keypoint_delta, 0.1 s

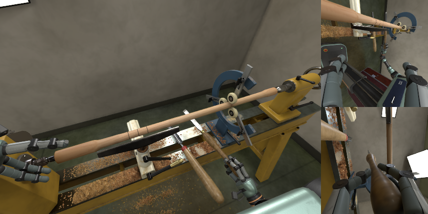R 304 654 291, -45 -15 88, 7 -99 -13, 13, tips 0 -14 143, 12 15 146, -12 16 147. L -273 361 162, 75 63 20, 60 -77 20, 126, tips 0 75 145, 12 -74 147, -12 -74 147. Base. Head -17 46. Camera 1659, 0 72 70, 100 0 0

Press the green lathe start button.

R500501500500483498499507501t500519491i500482491m500479490 L500500500 B500500500
